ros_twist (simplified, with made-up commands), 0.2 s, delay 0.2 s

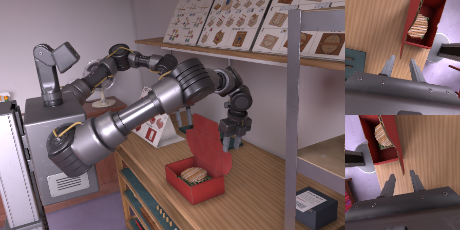R 626 -171 224, -5 27 -96, 100 8 -2, 40. L 595 172 226, 0 -26 -97, -100 -8 2, 40. Base. Camera 38 -1128 720, 34 89 -30, 92 -38 -9

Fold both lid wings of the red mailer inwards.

right_twist: {linear: {x: 0.000, y: 0.000, z: 0.000}, angular: {x: 0.00, y: 0.00, z: 0.00}}
right_gripper: {position: 0.040}
left_twist: {linear: {x: 0.000, y: 0.000, z: 0.000}, angular: {x: 0.00, y: 0.00, z: 0.00}}
left_gripper: {position: 0.040}
cmd_vel: {linear: {x: 0.000, y: 0.000}, angular: {z: 0.00}}
